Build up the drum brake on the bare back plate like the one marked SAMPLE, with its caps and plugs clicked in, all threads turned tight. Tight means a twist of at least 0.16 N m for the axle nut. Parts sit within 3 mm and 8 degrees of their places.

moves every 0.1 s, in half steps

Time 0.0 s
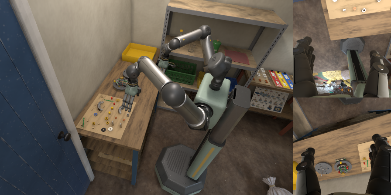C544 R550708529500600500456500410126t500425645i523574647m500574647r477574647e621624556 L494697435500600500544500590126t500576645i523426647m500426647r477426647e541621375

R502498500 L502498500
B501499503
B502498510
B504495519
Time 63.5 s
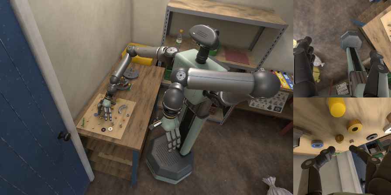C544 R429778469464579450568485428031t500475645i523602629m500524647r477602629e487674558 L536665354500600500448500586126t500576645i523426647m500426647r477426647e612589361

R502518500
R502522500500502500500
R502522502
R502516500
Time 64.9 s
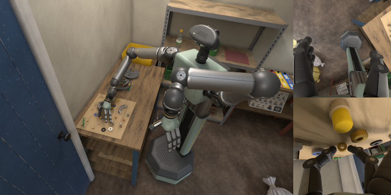C544 R429783469463579450568486428023t500478645i523602629m500519647r477602629e487678555 L536665355500600500448500586126t500576645i523426647m500426647r477426647e612589361

Rt500506500m500495500
Rt500503499m500497499
R506504500t500505498i500495504m500493497r500495504
Ri500494505m500493497r500494505
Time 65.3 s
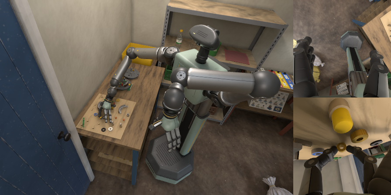C544 R429783469463579450568486428017t500481645i523602630m500516646r477602630e487678555 L536665355500600500448500586126t500576645i523426647m500426647r477426647e612589361

R506498500t500505499i500494505m500493498r500494505
R506492500t500505499i500494505r500494505
R502486500i500494505r500494505
R502480500t500503499i500493505m500495499r500493505
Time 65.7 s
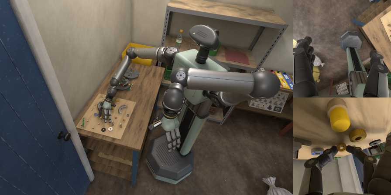C544 R429783469464579450568486428016t500482645i523595635m500516646r477595635e487677556 L536665354500600500448500586126t500576645i523426647m500426647r477426647e612589361

R502484500i500498502r500496502
R502492500i500502499r500500499
Rt500502500i500502498r500499500
Rt500502500i500503498m500498499r500501500
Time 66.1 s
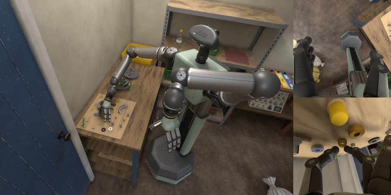C544 R429781469464579450568485428009t500484644i523593637m500511645r477591638e487676556 L536665355500600500448500586126t500576645i523426647m500426647r477426647e612589361

Rt500499501i500506495m500503501r500506496
Rt500499501i500509493r500510492
Ri500506495r500511492
Rt500497501m500504501
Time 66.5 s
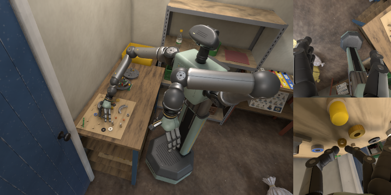C544 R429781469464579450568485428011t500484645i523597634m500513646r477597634e487676556 L536665354500600500448500586126t500576645i523426647m500426647r477426647e612589361

R502494500t500494500i500505496m500507500
R502490500502502500500t500491500m500510500
R502488498508504497500m500508500
R504490496514508495500
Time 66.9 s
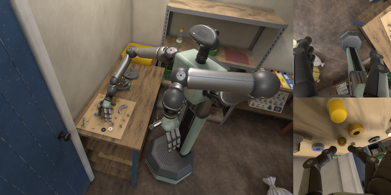C544 R429779469464580453567487427027t500477645i523602630m500522646r477602629e487675556 L536665355500600499448500586126t500576645i523426647m500426647r477426647e612589361

R506492494518510493500
R508494493520510493500
R506496496520510493500
R504496498516508495500
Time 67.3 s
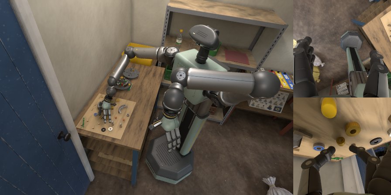C544 R430779468465588467560494420031t500475645i523602629m500524647r477602629e483674550 L536665354500600500448500586126t500576645i523426647m500426647r477426647e612589361

R502498500508504497500
hold
hold
hold
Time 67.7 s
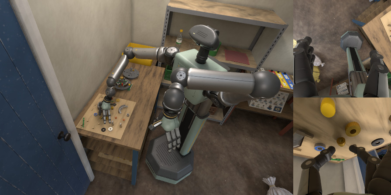C544 R430779468466589470559496419031t500475645i523602629m500524647r477602629e482674548 L536665354500600500448500586126t500576645i523426647m500426647r477426647e612589361

hold
hold
R502506500
R504516500
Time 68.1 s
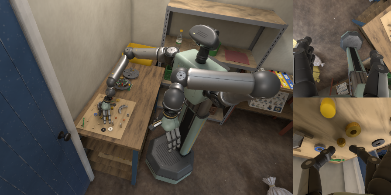C544 R430779468466589470559496419031t500475645i523602629m500524647r477602629e482674548 L536665354500600500448500586126t500576645i523426647m500426647r477426647e612589361

R504518500
R504518500502502500500
R502514502
R502508502500500500500
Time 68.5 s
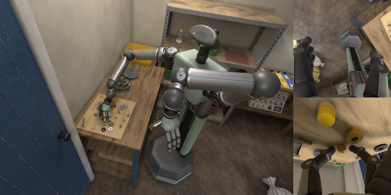C544 R430783468466590472558496419031t500475645i523602629m500524647r477602629e482676546 L536665354500600500448500586126t500576645i523426647m500426647r477426647e612589361

hold
hold
R502502500t500501500m500498500
Rt500505500m500495500
Rt500508500m500492500
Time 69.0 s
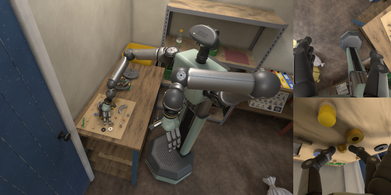C544 R430784468466589471558496419029t500476645i523602629m500522647r477602629e482676546 L536665354500600500448500586126t500576645i523426647m500426647r477426647e612589360

R504502500t500504500m500495500
Rt500505500m500495500
Rt500504500m500496500
Rm500496500
